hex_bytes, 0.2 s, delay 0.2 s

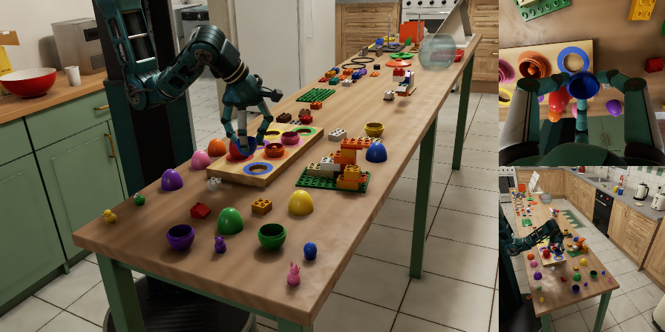R -37 384 986, -1 100 0, -91 -1 -41, 45, tips 0 -30 152, 29 17 152, -26 15 152. Base. Camera 487, -3 41 91, 100 8 0

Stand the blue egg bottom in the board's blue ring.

8027E97FC800800800CB8800800800800800800800800800800800800
